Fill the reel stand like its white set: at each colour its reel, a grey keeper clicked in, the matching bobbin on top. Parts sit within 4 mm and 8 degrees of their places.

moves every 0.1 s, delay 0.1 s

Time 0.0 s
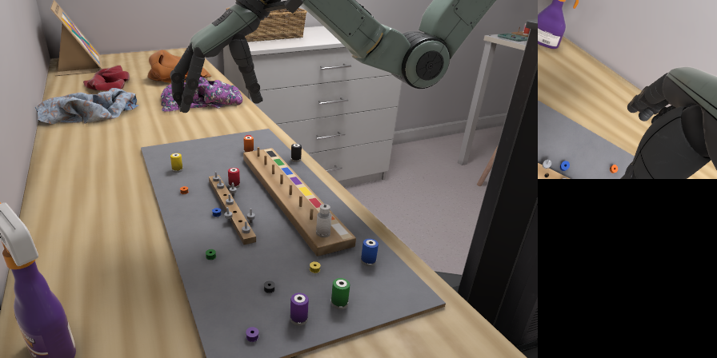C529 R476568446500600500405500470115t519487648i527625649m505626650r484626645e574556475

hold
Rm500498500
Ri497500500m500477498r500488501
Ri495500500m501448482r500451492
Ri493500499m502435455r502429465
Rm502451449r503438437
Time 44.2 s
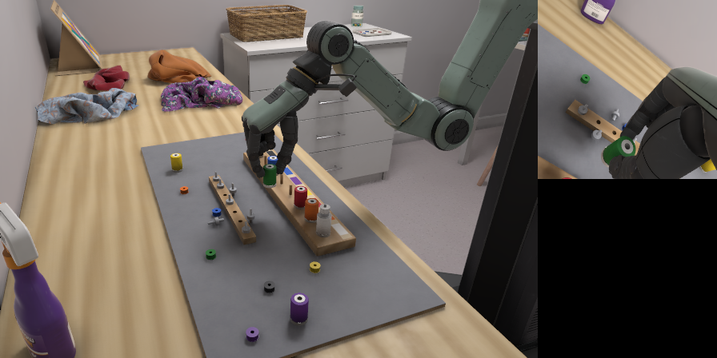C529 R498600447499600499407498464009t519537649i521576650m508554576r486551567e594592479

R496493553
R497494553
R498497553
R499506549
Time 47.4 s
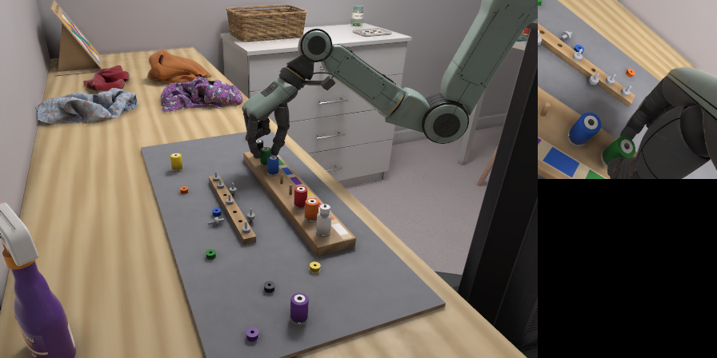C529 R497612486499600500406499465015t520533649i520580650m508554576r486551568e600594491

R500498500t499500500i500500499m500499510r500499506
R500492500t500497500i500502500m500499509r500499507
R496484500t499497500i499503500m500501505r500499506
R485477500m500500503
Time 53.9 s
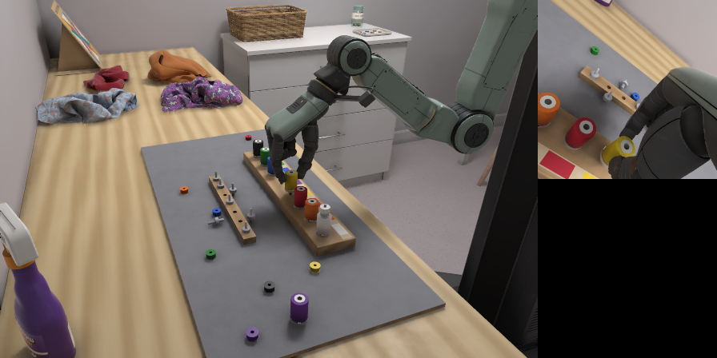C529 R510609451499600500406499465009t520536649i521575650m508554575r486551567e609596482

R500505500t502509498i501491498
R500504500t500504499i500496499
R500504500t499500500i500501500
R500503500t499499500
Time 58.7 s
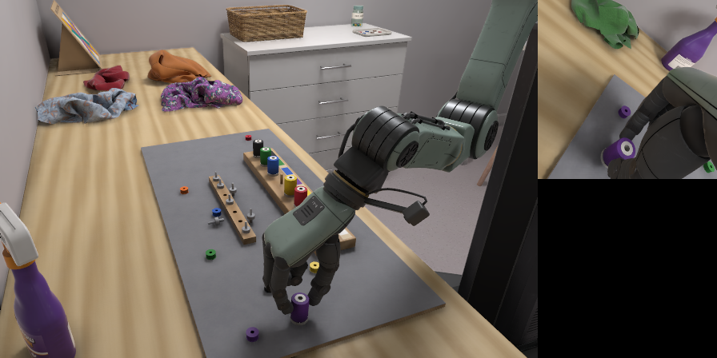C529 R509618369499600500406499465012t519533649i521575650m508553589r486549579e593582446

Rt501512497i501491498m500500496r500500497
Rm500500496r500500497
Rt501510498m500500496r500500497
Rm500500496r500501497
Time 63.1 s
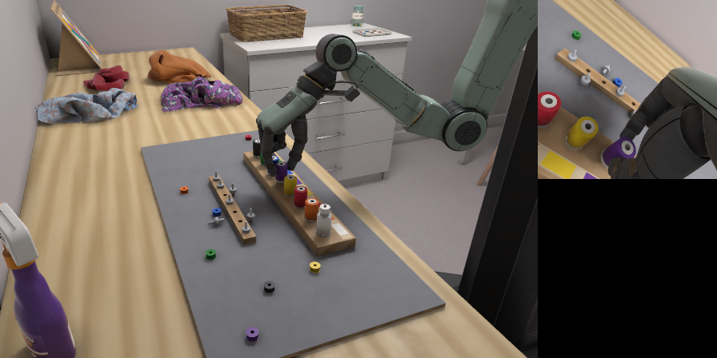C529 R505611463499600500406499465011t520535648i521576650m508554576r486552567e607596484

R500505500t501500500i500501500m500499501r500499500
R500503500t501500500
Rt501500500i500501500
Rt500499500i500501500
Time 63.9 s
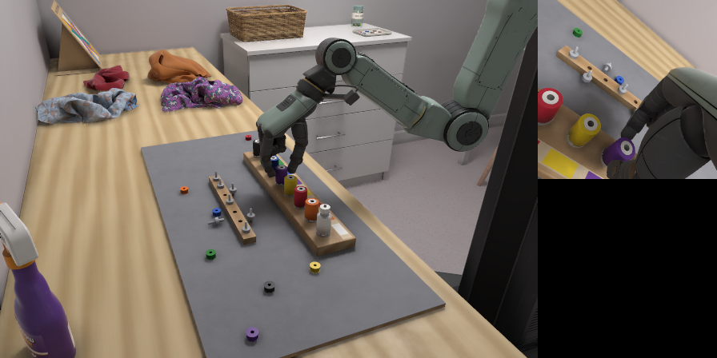C529 R505612463499600500406499465016t520531648i521580650m508553577r486551567e608596484

Rt500501500m500500507r500499506
R501495500m500500507r500499507
R500487500m499501505r500499507
R496475501t499500500
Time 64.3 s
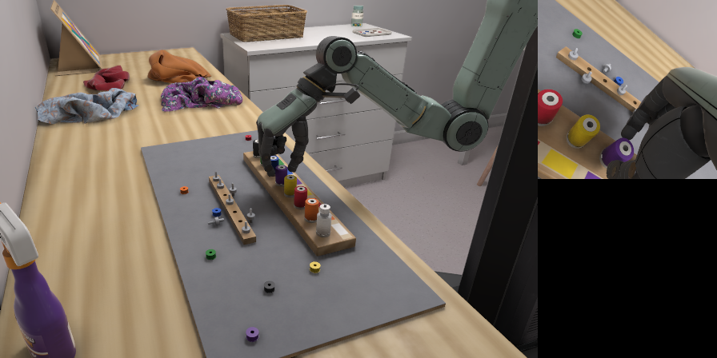C529 R505610463499600499406498465016t520531648i521581650m508553584r486549576e607596484

R490463502i500498499m500499505r500499504
R477469505t499503501i500495500m500499504
R461489508t500504500i500494500r500500501
R452507510t500504500
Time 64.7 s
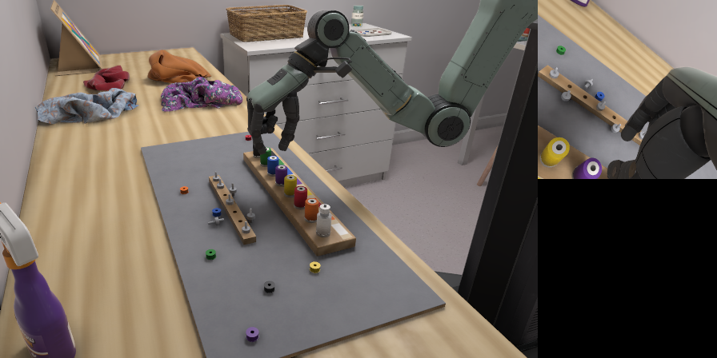C529 R498598464498600500406498465014t519532649i521578650m508552589r487548580e597593484

R451518510
R453523510t501505499i501495499m500500499r500500499
R456524510t500501500i500499500m500501500r500501500
R465521508t500499500i500499500
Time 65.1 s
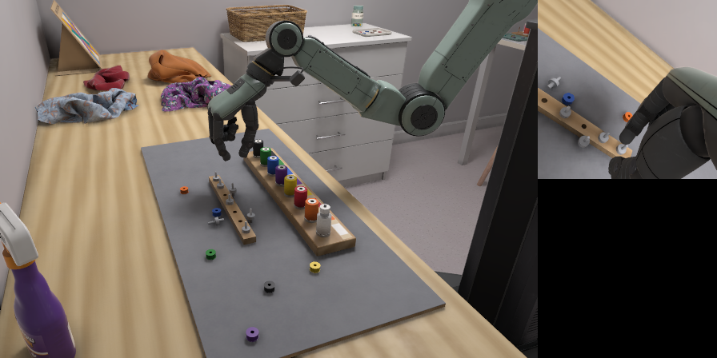C529 R477606469500600500407500464006t520537648i521573650m508552589r486548580e583587485

R477517505t500502499i500497499m500500499r500500499
R488510502t500501500i500501500m500500501r500499500
hold
Rm500500501r500500501
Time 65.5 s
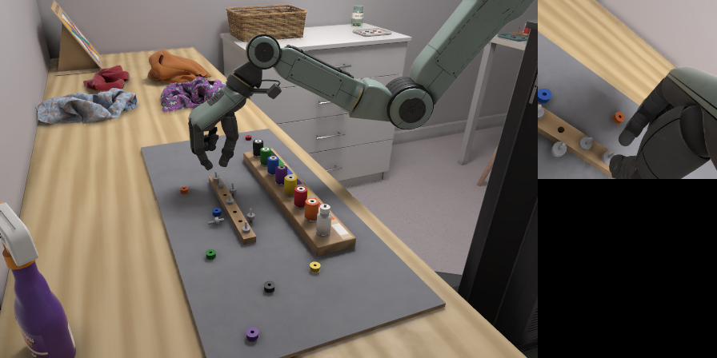C529 R468612471499600499407499465006t520538648i521573650m508553590r487548579e576583486

hold
R500501500
R500504500
R500509500t500499500
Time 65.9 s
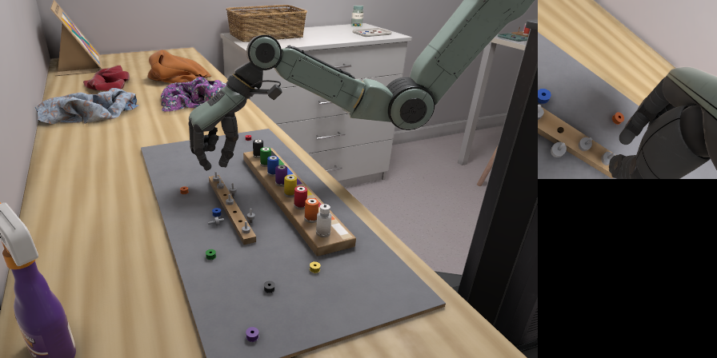C529 R468613471499600500406499465007t520538648i521574650m508553590r486548580e577584486

R500511500t500503500i500497500
R500512500t499504500i500496500
R500510500i500495500
R500506500t500504500i501495500
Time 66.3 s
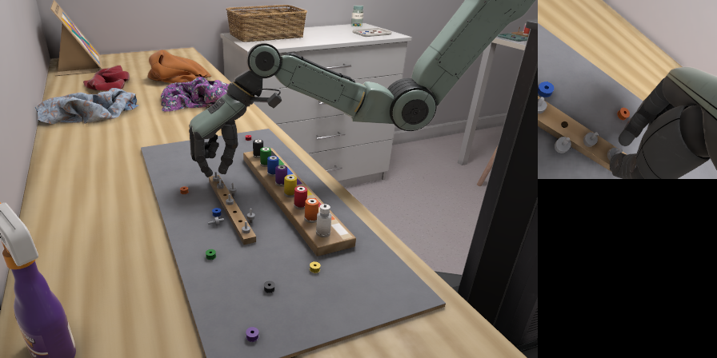C529 R468618471499600499406499465002t519541648i521570650m508553590r486548580e578584486

Rt500504500i500495500
R500501500i500495500
Rt500503500i500495500
Rt500501500
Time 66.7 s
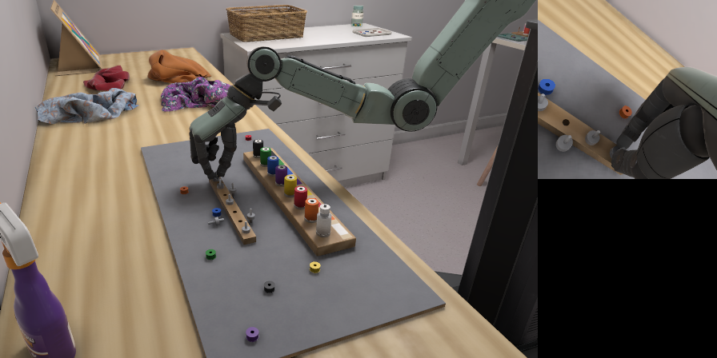C529 R468618471499600499406499465000t519544649i522566651m508553590r486548580e578585486

Rt501503499i501496498m500500499r500500499
Rt501507498i501493497m500500496r500500497
Rt501510496i501491496r500500496
R501495500t501510497m500500496
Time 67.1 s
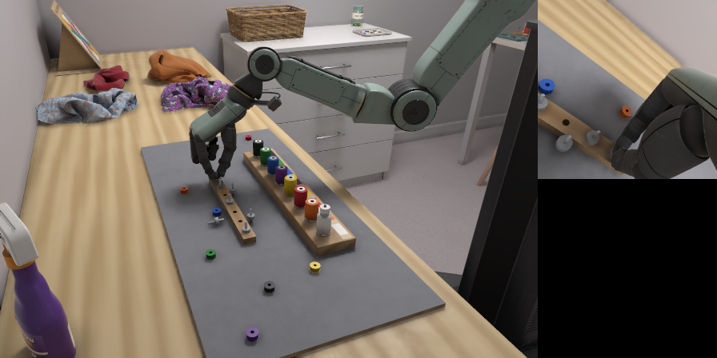C529 R468618471499600500406499465000t520544648i522564650m508553587r486548578e578585486

R501487501i502491497m500500496r500500496
R507478508m500500496
R517471520m500500496r500500497
R527473531m500500496r500501497
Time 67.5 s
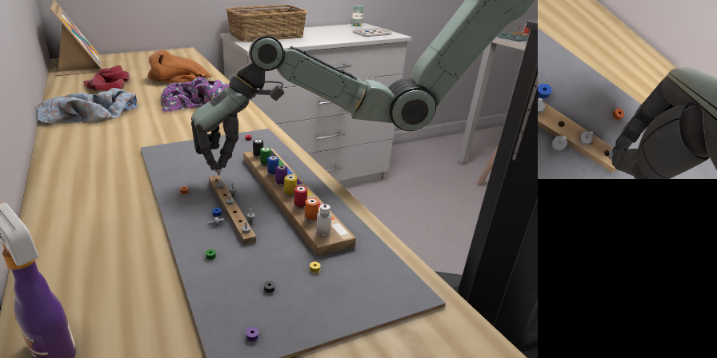C529 R470611473498600500406498465000t520546648i523564650m508553583r487548574e578584487

R532480538
R534486540m500500497r500501497
R534489540m500500497r500501497
R529494533
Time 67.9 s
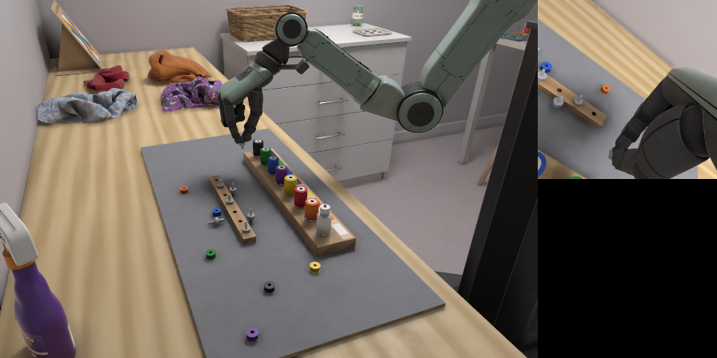C529 R484603489498600499406498465000t520546648i523564650m508553579r486550571e585588492

R520498523m500501498r500501498
R510500512
R504501504r500502499
R501501501
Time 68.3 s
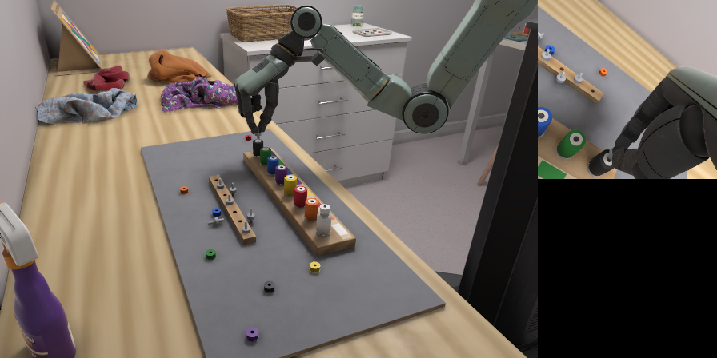C529 R492602498498600499406498465000t520546648i523564650m508554576r486551568e590590496

hold
hold
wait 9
Rt503509498i501491497
R500500500500500501500
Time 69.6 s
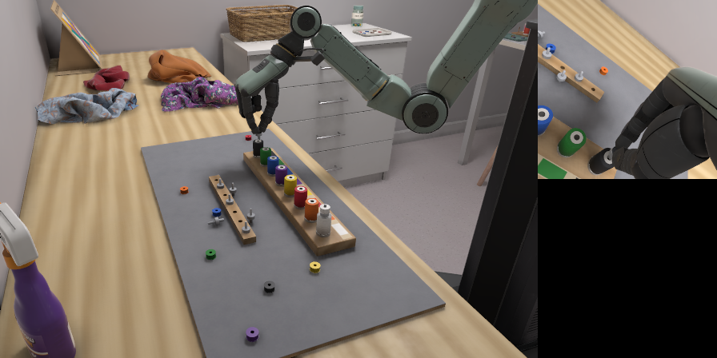C529 R492602498499600500406499465000t520546648i523564650m508554576r486552568e590590496

R500500500500500502500
R500501500501500503500
R500502500
R499503500
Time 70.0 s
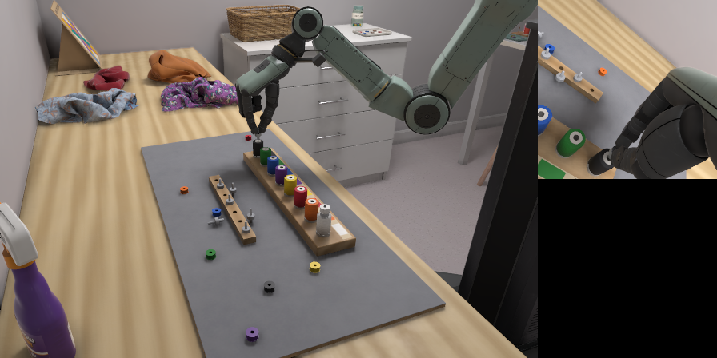C529 R492602498496600500407496465000t521546649i523564650m508554576r486552568e592591496

R499505500
R500507500
R501508500
R501510500
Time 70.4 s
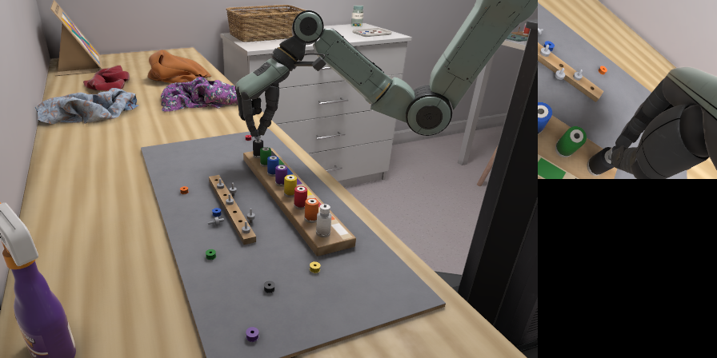C529 R491604498495600500407496465000t521546649i523564650m508554576r486552568e593591495

R501510500
hold
hold
hold
